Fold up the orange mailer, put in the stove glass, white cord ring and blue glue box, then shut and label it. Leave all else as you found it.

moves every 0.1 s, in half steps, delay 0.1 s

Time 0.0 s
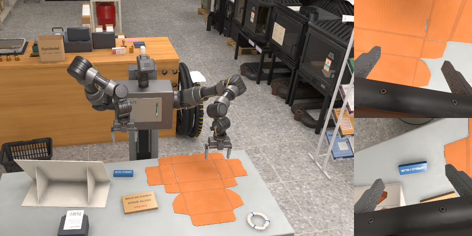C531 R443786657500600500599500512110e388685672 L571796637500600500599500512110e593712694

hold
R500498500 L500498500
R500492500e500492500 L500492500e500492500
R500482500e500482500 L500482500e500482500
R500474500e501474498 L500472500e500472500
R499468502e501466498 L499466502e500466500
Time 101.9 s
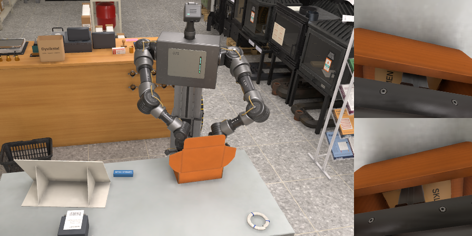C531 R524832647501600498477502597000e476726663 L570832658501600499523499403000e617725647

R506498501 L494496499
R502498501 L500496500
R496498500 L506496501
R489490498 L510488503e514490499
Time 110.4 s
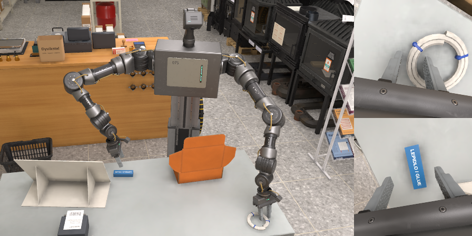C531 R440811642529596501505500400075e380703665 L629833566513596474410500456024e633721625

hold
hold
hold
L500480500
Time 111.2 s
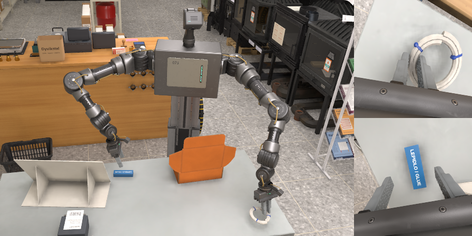C531 R440811642529596501505500400075e380703665 L628819566513596473410500456016e640710625

L502462501
L500490500
hold
hold
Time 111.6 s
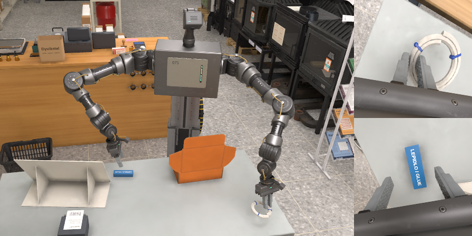C531 R440811642529596501505500400075e380703665 L629814566513596474410500456016e642707626

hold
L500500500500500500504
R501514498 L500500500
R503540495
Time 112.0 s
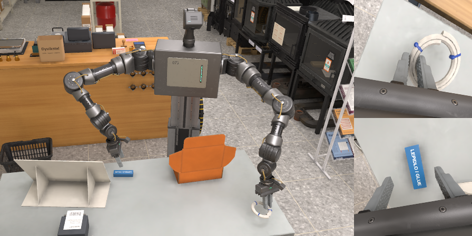C531 R440812642529596501505500400075e380704664 L629814566513596474410500456016e642707626

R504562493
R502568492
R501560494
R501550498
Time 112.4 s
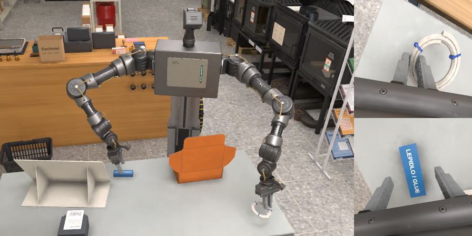C531 R441824641529596502506500400075e384712661 L629814566513596474410500456016e642707626

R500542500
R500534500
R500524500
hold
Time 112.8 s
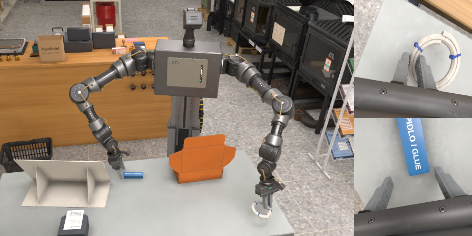C531 R441832641529596502505500400075e387717660 L629814566513596474410500456016e642707626

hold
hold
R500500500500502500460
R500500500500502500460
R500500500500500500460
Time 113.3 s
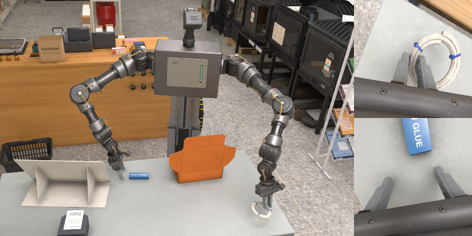C531 R441832641529596501505500400074e387717660 L629814566513596474410500456016e642707626

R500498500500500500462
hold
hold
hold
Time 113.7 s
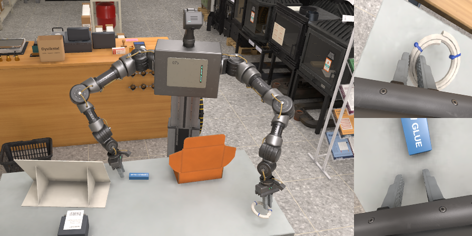C531 R441832641529596501505500400029e387717660 L629814566513596474410500456016e642707626

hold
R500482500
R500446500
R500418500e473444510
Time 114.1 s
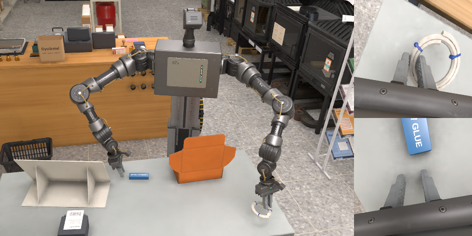C531 R441830640529596501505500400029e385714661 L629814566513596474410500456016e642707626

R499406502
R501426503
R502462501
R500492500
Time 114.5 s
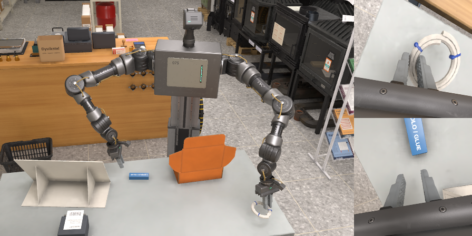C531 R441813641529596501504499400029e381705663 L629814566513596474410500456016e642707626

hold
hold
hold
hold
